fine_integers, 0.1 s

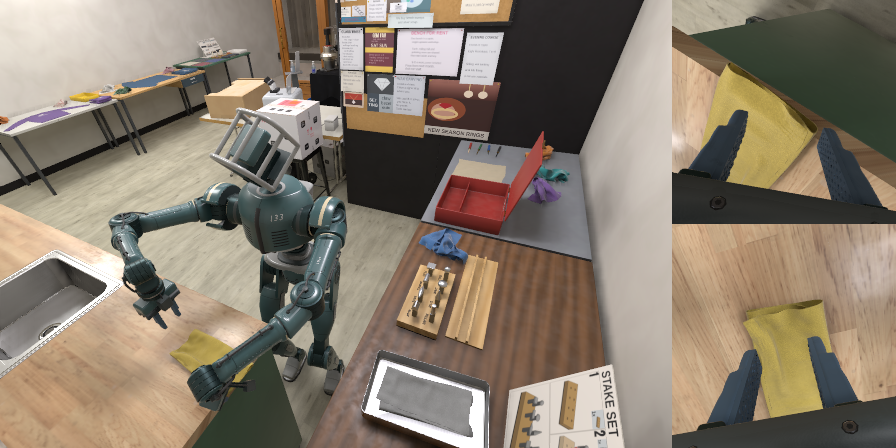R 457 -172 203, -1 0 -100, -99 16 1, 40. L 548 79 118, -37 -24 -90, 92 0 -38, 60. Base. Camera 847 568 1005, -74 -30 -61, -33 94 -7
45741,-17222,20339,20287,-23952,-124,4043,54753,7900,11775,-20397,-21464,6620,6011,0,0,0

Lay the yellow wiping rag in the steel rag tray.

45781,-17684,21494,20468,-23812,28,4043,54340,8815,11865,-18883,-22064,8238,6011,-2,5,1
